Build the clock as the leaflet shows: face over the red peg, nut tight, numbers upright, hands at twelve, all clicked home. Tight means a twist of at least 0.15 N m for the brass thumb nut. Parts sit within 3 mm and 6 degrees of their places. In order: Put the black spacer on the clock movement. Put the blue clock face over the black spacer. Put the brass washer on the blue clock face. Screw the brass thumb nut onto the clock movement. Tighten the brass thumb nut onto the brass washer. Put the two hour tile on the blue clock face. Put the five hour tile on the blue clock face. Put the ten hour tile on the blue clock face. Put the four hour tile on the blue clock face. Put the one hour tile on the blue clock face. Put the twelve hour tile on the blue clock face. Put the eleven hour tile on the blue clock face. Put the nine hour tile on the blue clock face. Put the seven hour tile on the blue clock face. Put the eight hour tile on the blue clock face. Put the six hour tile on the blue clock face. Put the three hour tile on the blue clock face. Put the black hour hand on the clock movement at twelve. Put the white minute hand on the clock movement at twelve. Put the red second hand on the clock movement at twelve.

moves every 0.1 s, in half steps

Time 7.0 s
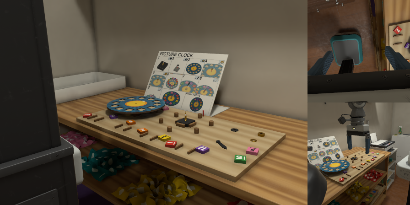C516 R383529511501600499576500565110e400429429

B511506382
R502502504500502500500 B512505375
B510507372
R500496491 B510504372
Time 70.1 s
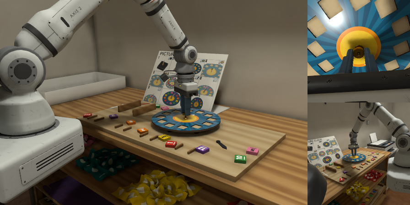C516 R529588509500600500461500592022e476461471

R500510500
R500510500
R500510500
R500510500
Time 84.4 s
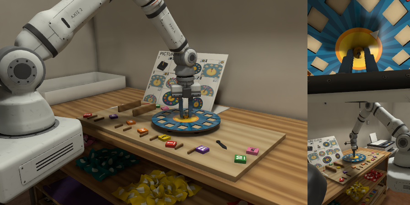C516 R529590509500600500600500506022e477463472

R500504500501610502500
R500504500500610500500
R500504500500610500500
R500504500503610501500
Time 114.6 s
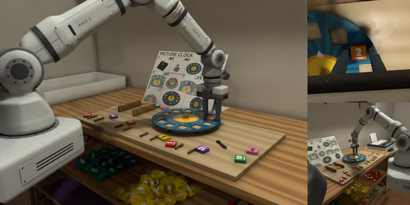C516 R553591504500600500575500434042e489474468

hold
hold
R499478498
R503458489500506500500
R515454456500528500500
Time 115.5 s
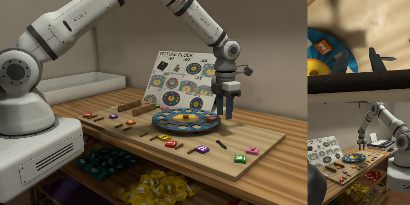C516 R560582483500600500538500407042e490468456

R542500381500578500500
R542500381500576500500
R540500382500574500500
R538506390500570500500
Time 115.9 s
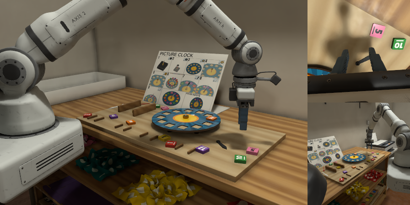C516 R570582455500600501475501403042e495469442

R533514407498560501500
R522532440498538501500
R510548472500518500500
R503544494
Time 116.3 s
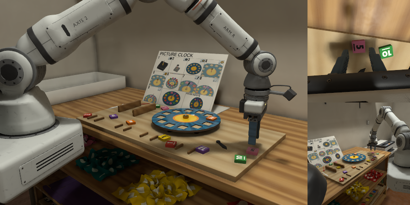C516 R574590444499600500452500412042e499474436

R501530497
R500514500
hold
hold
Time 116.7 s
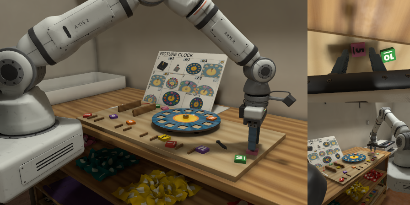C516 R574593444500600500453500412042e501476436

hold
R500510500
R498520501
R498520501
R501512502
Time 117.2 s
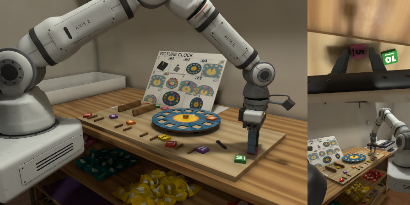C516 R574596444500600500453500412042e502478436

R500506500
hold
R500500500
R500498500499500498479
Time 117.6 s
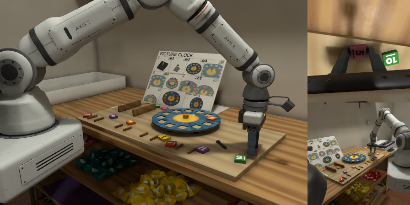C516 R574597444500600500453500412042e502478436

R500500500
hold
hold
hold
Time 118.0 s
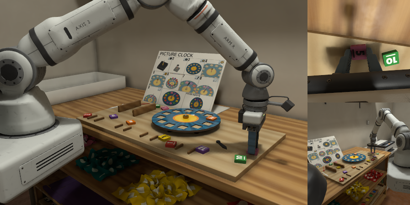C516 R574597444500600500453500412031e502478436

hold
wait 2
R500476500
R496454502500496500500
R481442515500472500500
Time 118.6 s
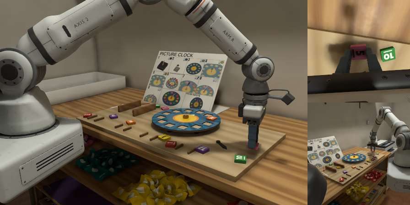C516 R573590444501600500456500410031e500475436

R463450529498442501500
R451468540498420501500
R444488544499408503500
R443500545501404502500
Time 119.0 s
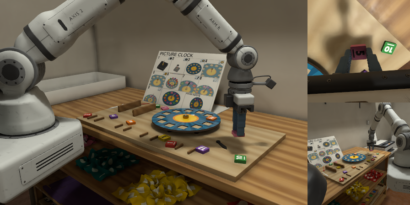C516 R563585453500600500514500401031e493466440

R444500547500404500500
R443500545500404500500
R443500545500404500500
R441500546500404500500
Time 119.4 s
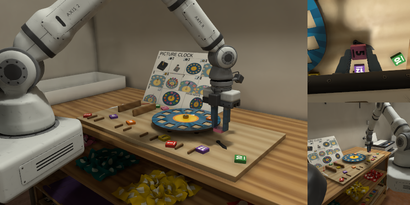C516 R551585462500600500575500434031e488460445

R442500548498404501500
R442500548498404501500
R443500545500404500500
R443500545500404500500
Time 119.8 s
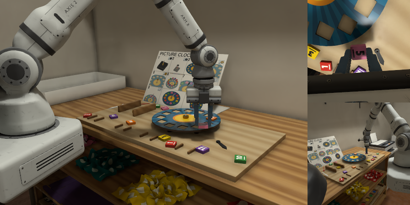C516 R539585472500600500600500498031e482456450

R443500545500404500500
R446500543500410500500
R452498538500420500500
R460500531500434500500
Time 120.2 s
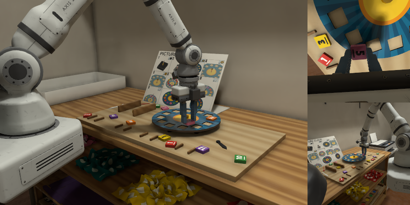C516 R528585481500600500582500557031e476453455

R468504524500448500500
R479508516500464500500
R487512509500480500500
R496508505501492502500
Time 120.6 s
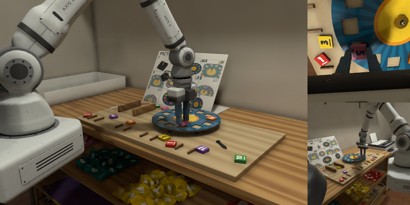C516 R524587484500600500567500575031e474452458

hold
R502500499500500500500
hold
hold
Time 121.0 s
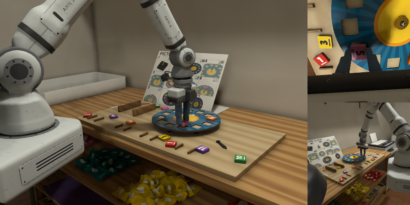C516 R524587484500600500566500575031e475453458

R498506501
R498512501
R500514500
R500514500
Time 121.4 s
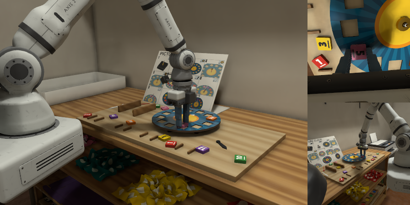C516 R524589484500600500566500575031e476454459

R500514500
R500514500
R500516500
R500520500
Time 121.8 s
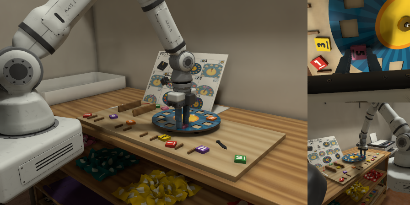C516 R524591484500600500566500575031e477455459

R500520500
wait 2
R500510500
R500502500500500500511
R500500500
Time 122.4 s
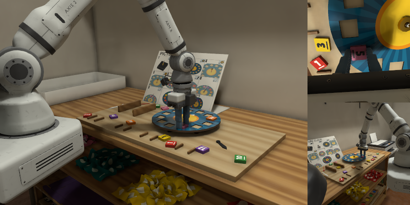C516 R524591484500600500566500575031e477455459

hold
hold
hold
hold
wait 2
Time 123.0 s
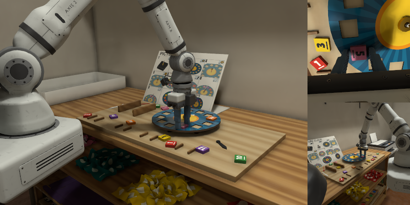C516 R524591484500600500566500575042e477455459

R501478497
R506458490500506500500
R526454461500524500500
R549466428500544500500
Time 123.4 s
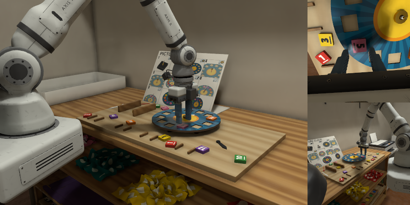C516 R526585481500600500572500570042e474451456

R567482406501556502500
R573494396501562502500
R575498395498564501500
R575500395497564499500
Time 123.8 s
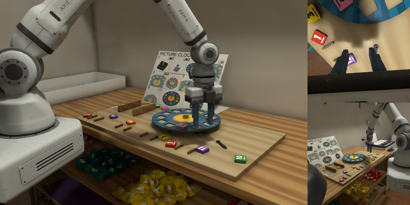C516 R541582460500600500595500533042e481453444

R574500394499564498500
R573500396500562500500
R568504404500558500500
R560514417499550498500
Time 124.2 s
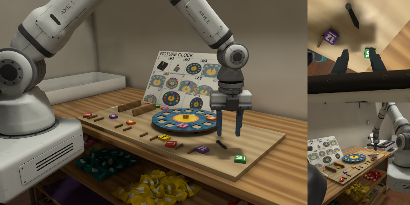C516 R556582439499600501599501488042e489459432

R538534445499532498500
R520548473500516500500
R507544492
R502530499
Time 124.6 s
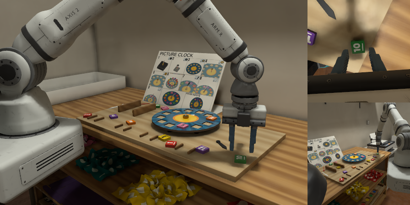C516 R561591431499600501596501472042e495466428

R500514500
hold
hold
hold
R499510503
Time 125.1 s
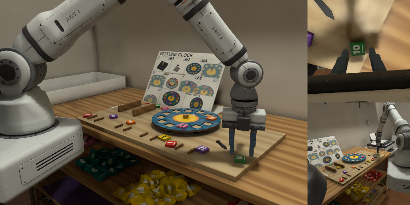C516 R561593431500600500596500472042e495467429

R497520504
R497520504
R498514501
hold
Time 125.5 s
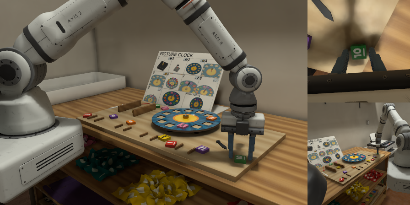C516 R561596431500600500596500472042e497469429

R500502500
R500500500500500500479
hold
hold
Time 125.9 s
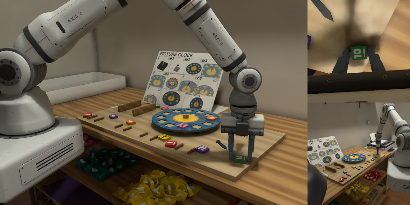C516 R561597431500600500596500472035e497469429

hold
hold
hold
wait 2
R500474500
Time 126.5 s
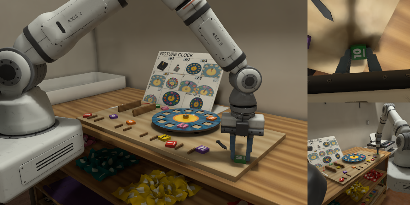C516 R561596431500600500596500472031e497469429

R497448504
R491422521500510500500
R481418545500526500500
R469444581500546500500
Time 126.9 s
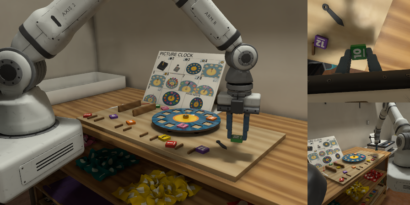C516 R559581438501600500592499460031e490460431

R456478611500562500500
R450500625501570502500
R448502626501572502500
R449500624503572501500
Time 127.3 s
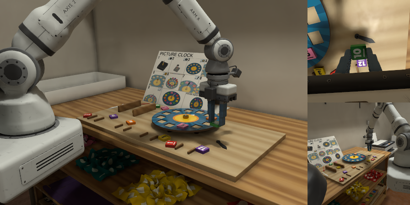C516 R548580464500600499561499421031e484456444

R450500625503572501500
R450500625503572501500
R448500626501572502500
R448500626503572501500
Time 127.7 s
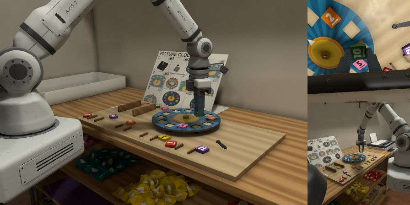C516 R539580487500600499519499402031e478456458

R450500625503572501500
R450500625503572501500
R449500624501572502500
R452500617500568500500
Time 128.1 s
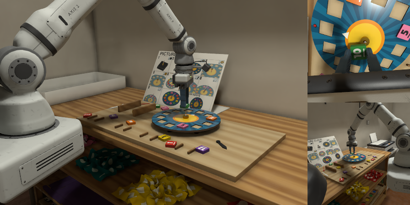C516 R527580517500600499461499408031e473459471

R457502605502560499500
R467516582502546499500
R478530555503532501500
R490534528503518501500
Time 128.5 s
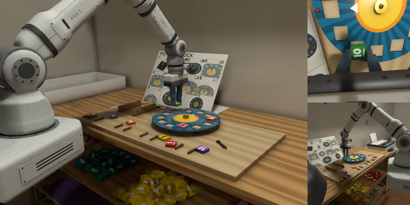C516 R521584532500600500435500424031e470464481

R498528508
R500516500500502500500
hold
hold
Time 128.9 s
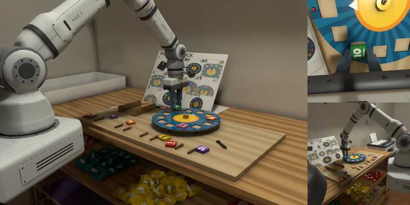C516 R521587533500600500434500425031e471466483

R499498498
hold
R500506500
R502512499
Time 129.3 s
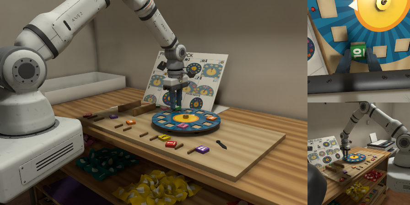C516 R521588532500600500434500425031e471467483

R502514499
R502514499
R500514500
R500514500
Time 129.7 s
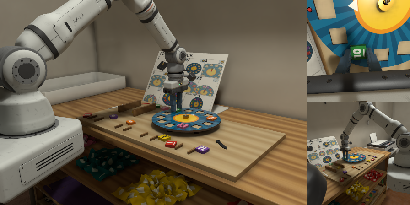C516 R521591532500600500434500425031e472468484

R500514500
R500520500
R500520500
hold
hold
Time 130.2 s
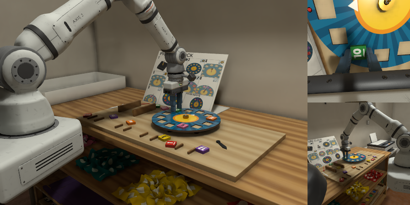C516 R521591532500600500434500425031e472469484

R500510500
R500502500500498500511
hold
R500500500500500500500
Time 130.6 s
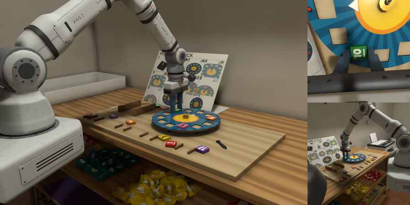C516 R521592532500600500435500424041e472469484

hold
hold
hold
R499478498500498500500
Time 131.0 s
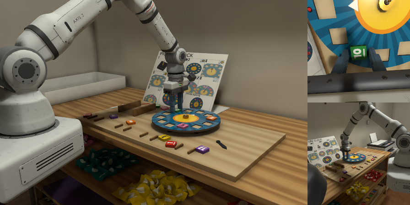C516 R521591532500600500434500424042e472469484

R499456498500492500500
R499450498500464500500
R500460500500434500500
R500480500500414500500
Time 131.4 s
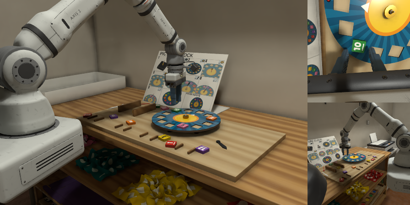C516 R521582532500600500463500407042e469464482

R500492500500406500500
R499500498497402499500
R500500500499404498500
R500500500500410500500
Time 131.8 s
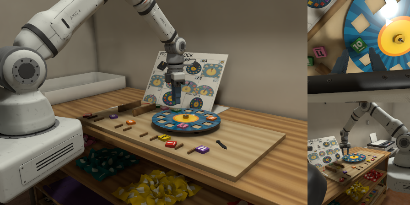C516 R521582532500600500531500405042e469463481

R502500499500418500500
R502502499500432500500
R500504500499446498500
R500506500499464498500
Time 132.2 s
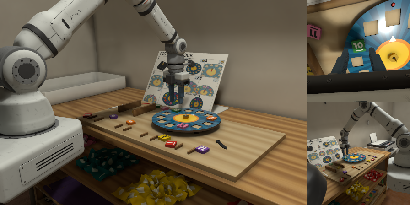C516 R521582532500600500571500429042e469463481

R500510500500478500500
R500508500
hold
R500500500500500500500
R500500500
R498500501500502500500
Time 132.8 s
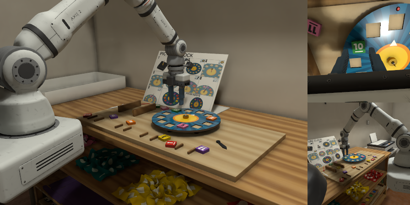C516 R521584532500600500575500434042e470464482

R490500515500512500500
R480502534500522500500
R466506562500538500500
R454508582500554500500
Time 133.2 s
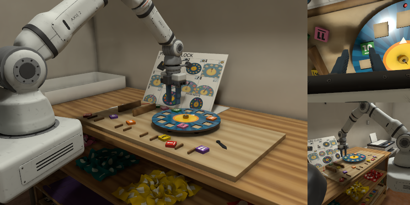C516 R517584539500600500563500423042e468466486

R447506595500562500500
R447506595501564502500
R452506588501558502500
R457508576501552502500
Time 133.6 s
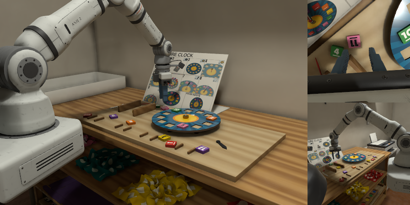C516 R506586559500600499524499403042e462473496

R464506563502542499500
R472508549502532499500
R482510530500520500500
R491512516501512502500
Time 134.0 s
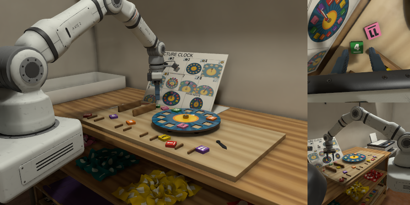C516 R500588570500600499499499400042e459479502

R497508506
hold
hold
R500512500
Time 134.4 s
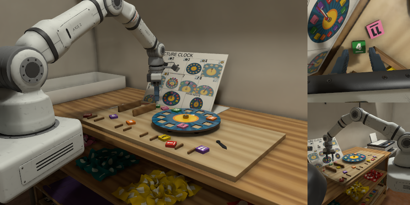C516 R500589571500600500497500400042e459480502

R502526499500502500500
R502534499
R499530498500502500500
R499522498
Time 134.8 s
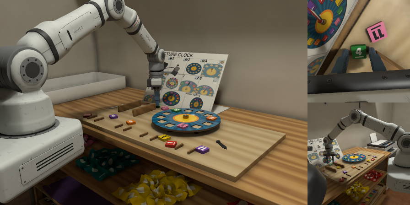C516 R500595570500600500496500400042e460484504

R500514500500502500500
hold
hold
hold
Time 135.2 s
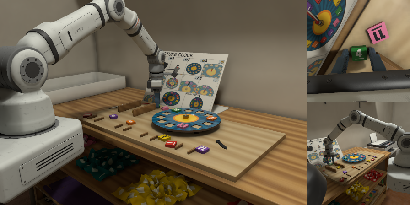C516 R500597570500600500495500400042e460485504

R499500498502500499479
hold
R499500498500500500500
R500498500
